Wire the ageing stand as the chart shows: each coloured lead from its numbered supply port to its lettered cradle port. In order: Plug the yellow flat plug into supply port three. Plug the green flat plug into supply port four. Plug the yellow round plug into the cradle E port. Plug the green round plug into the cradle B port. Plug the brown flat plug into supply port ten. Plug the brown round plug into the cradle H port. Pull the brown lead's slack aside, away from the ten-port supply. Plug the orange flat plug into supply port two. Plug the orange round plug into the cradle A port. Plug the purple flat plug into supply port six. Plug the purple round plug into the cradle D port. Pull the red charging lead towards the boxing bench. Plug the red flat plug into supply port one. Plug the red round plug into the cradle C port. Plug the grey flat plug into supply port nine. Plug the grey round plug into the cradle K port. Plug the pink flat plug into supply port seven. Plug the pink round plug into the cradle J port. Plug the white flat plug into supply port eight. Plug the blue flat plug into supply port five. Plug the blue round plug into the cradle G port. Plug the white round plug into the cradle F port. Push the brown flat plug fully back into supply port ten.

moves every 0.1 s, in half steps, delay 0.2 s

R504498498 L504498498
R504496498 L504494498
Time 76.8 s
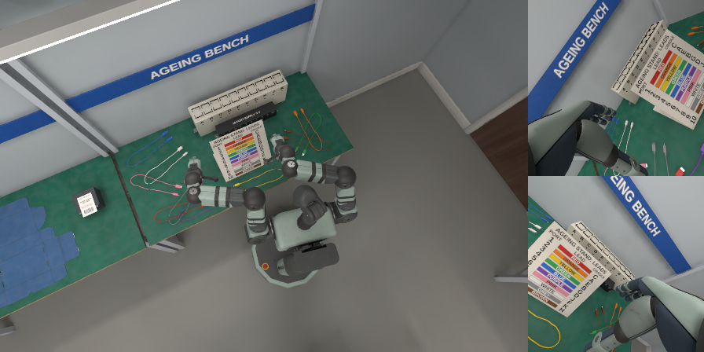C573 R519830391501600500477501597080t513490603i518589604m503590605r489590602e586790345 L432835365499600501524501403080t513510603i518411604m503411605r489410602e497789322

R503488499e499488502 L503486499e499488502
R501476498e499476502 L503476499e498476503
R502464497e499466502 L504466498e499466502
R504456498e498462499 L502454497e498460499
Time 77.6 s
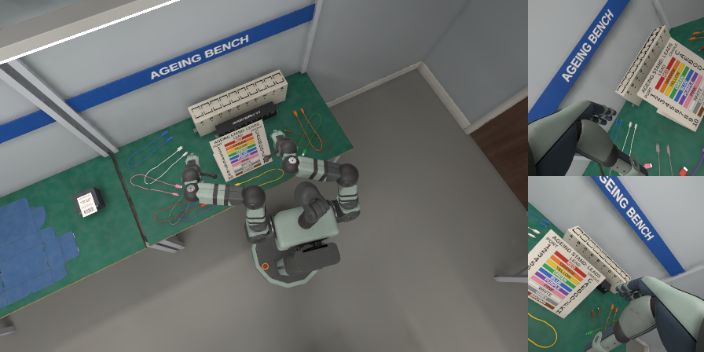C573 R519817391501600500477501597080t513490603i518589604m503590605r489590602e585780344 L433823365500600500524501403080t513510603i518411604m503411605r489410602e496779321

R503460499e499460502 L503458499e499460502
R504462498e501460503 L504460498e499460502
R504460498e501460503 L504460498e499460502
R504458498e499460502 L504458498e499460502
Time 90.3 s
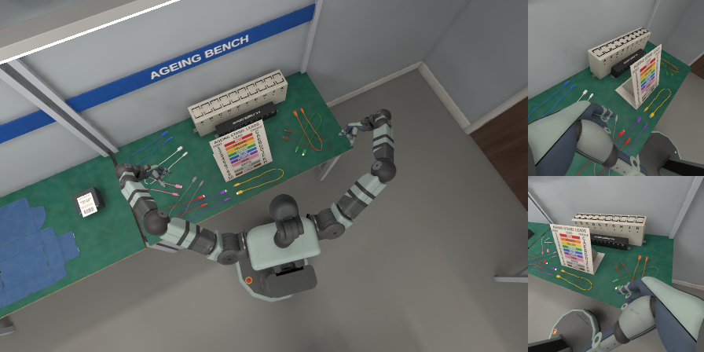C573 R603836405455560434464555575060t513489603i513588604m505537562r492534556e619776347 L397835355570560462502445417061t513511603i513411604m505463562r492466556e410775296

hold
R480512491504500499500t500503501i500496501
R451526482509500498500t500507501i500493500
R428538474511500499500t500509499i500491495
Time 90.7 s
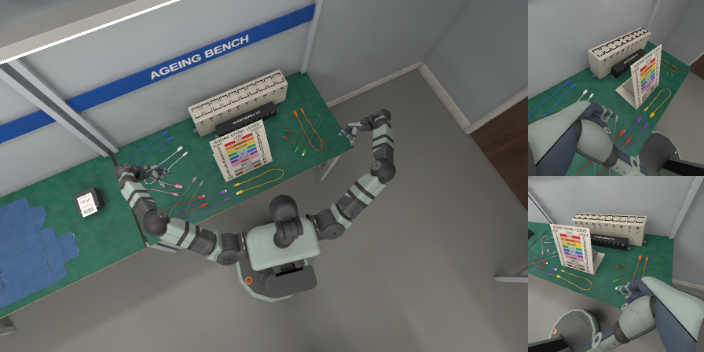C573 R601837405455561434464555576059t513490603i513586605m505537562r492534556e619775346 L397835355570560462502444417061t513511603i513411604m505463562r492466556e410775296

R415546471515500499500t500510494i500491490
R409552469517502498500t500511489i500491487
R407554469517502498500t500511488i500491491
R404556470515500498500t500510491i500491495
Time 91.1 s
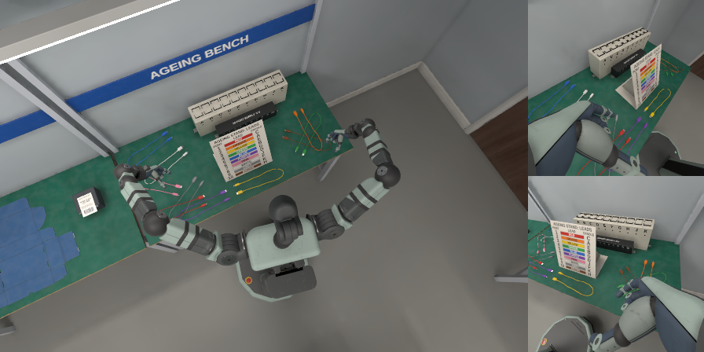C573 R586846400456567440464548580042t513501601i513574599m505537562r492534556e622774342 L396835354570560462502445417061t513511603i513411604m505463562r492466556e410775296

R404556470516500500500t501510495i501490498
R405558468516500500500t501510498i501490499
R407556469517500498500t501510500i501495500
R407556469517502498500t501508500i501495500
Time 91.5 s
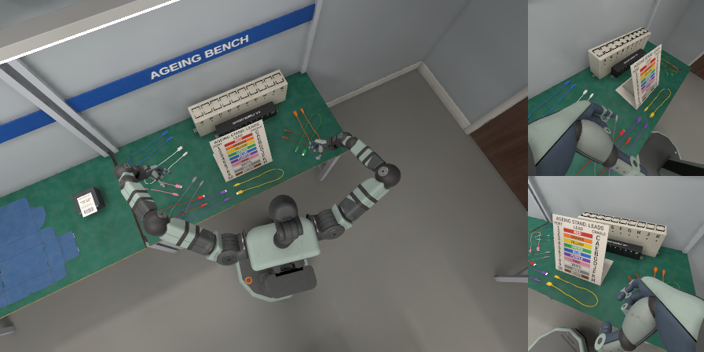C573 R565859394456574448465539585023t514514591i514562591m505537562r492534556e623775342 L396835355570560462502445417061t513511603i513411604m505463562r492466556e410775296

R406558471516502500500t499499500i500498500
R406558471516500500500t500501498i501492497m500500498r500500498
R408558471516500500500t500496500i500498500m500499500r500500499
R408560471516500500500t500501500r500499500e426538564
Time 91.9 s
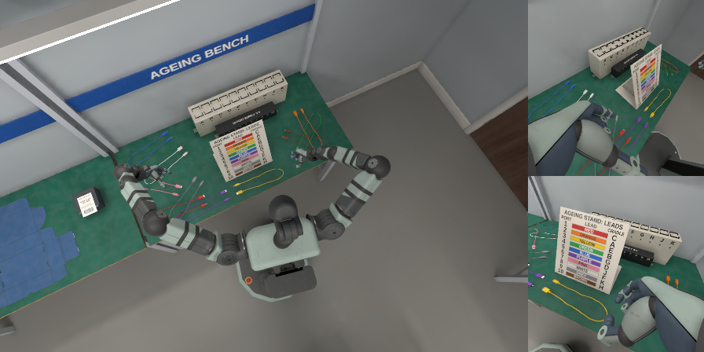C573 R543872388458580458465529589013t514521591i514557591m505537562r492534556e615778351 L396835355570560462502445417061t513511603i513411604m505463562r492466556e410775296

R406560471516498500500t500502500i500501501m500500501r500500501e416546564
R408560471515500499500t500507498i501494498m500500499r500500499e408550557
R408562471515500499500t500501500i500501500m500501500r500500501
R409562469516498500500t500501500i500501500
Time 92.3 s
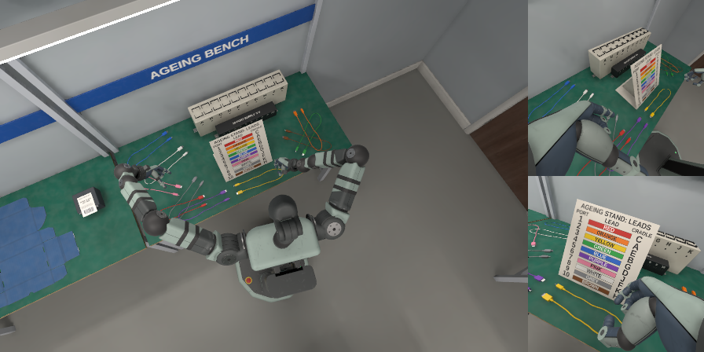C573 R519888381459585468464517592009t514523590i515553591m505536562r492534555e594788368 L396836355570560462502445417061t513511603i513411604m505463562r492466556e410775296

R411562470516498500500t500499501i499504501r500500501
R412564472515500499500
R414566473512500501500
R422564475510498500500
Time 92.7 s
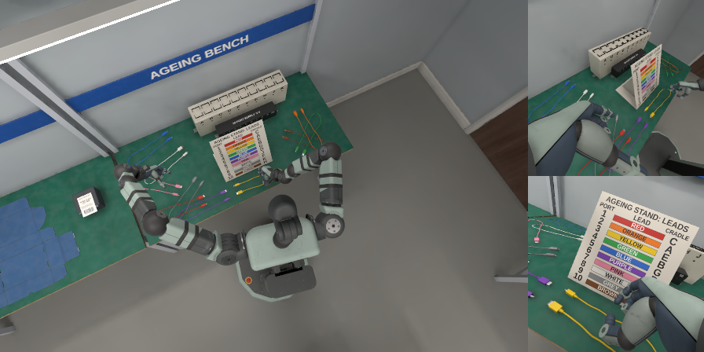C573 R499902375460589477463507593010t514523590i515555591m505537562r492534556e569802374 L396836355570560462502445417061t513511603i513411604m505463562r492466556e410775296

R433558477508500500500
R455550483506500501500
R472538489504500501500
R489520495
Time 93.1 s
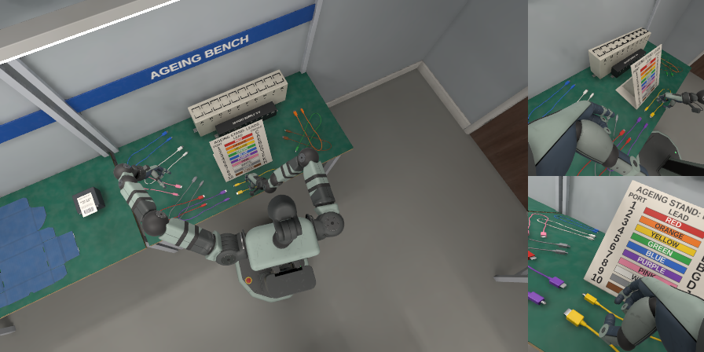C573 R484914370459590482462502593010t514523590i514556591m505537562r492534556e555813373 L396836355570560462502445417061t513511603i513411604m505463562r492466556e410775296

R499504498502500500500
hold
hold
hold
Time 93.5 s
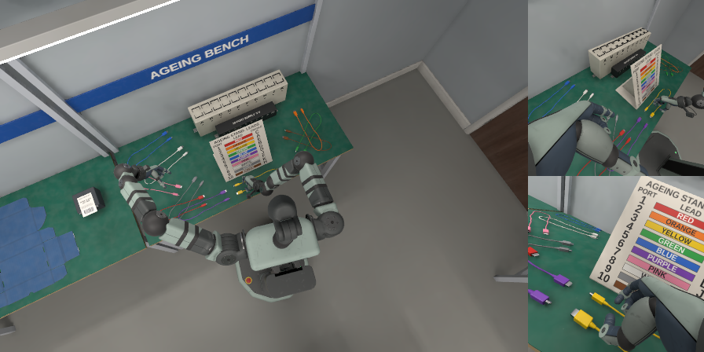C573 R482918370459590483462500593010t514523590i514556591m505537562r492534556e551819372 L396836355570560462502445417061t513511603i513411604m505463562r492466556e410775296

hold
R504498499
hold
hold
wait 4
